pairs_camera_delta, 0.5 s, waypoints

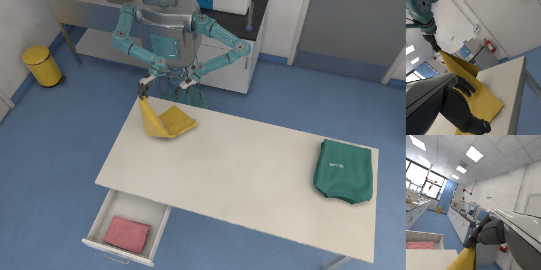R -332 -215 1931, -12 96 24, -70 9 -71, 0, tips 1 57 119, 19 31 117, 11 59 128. L -136 -263 2210, -24 67 70, 76 -32 57, 70, tips 15 -4 124, 21 -89 125, 4 -89 125. Base. Camera 2678, -3 -52 -85

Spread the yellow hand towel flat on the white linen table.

R: position x=+10 y=+0 z=-2 rotation rx=-0.1 ry=-0.1 rz=+0.0 thumb thumb_x=+18 thumb_y=+24 thumb_z=-13 index index_x=-1 index_y=-3 index_z=-2 middle middle_x=-6 middle_y=-20 middle_z=-10 | L: position x=+0 y=-1 z=+0 grip=+1 thumb thumb_x=+0 thumb_y=+0 thumb_z=+0 index index_x=+0 index_y=+0 index_z=+0 middle middle_x=+0 middle_y=+0 middle_z=+0 | base forward=+1 left=-8 turn_left=-0.1
